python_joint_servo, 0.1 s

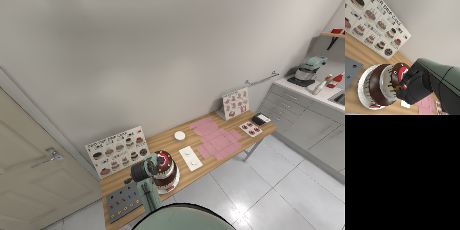R joints -41 -6 130 -22 -95 3, 418 195 1060, 4 -30 -95, 91 40 -8, 2, tips 19 40 149, 21 71 151, 8 53 83, -13 49 74. Torso joints 829. Base. Head 13 42. Camera 111 19 1816, 72 17 -67, 22 -97 0
arm.servo_j([-0.720, -0.106, 2.274, -0.391, -1.663, 0.057])
arm.gripper.move(0.002)
arm.move_thumb(0.019, 0.040, 0.149)
arm.move_index(0.021, 0.071, 0.151)
arm.move_middle(0.008, 0.053, 0.083)
arm.move_ring(-0.013, 0.049, 0.074)
torso.move(0.829)
base.move(0.000, 0.000, 0.000)
head.move(0.224, 0.734)

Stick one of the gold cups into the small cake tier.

arm.servo_j([-0.545, -0.081, 2.274, -0.249, -1.575, -0.194])
arm.gripper.move(0.000)
arm.move_thumb(0.020, 0.044, 0.148)
arm.move_index(0.022, 0.066, 0.149)
arm.move_middle(0.008, 0.052, 0.083)
arm.move_ring(-0.013, 0.049, 0.075)
head.move(0.223, 0.734)
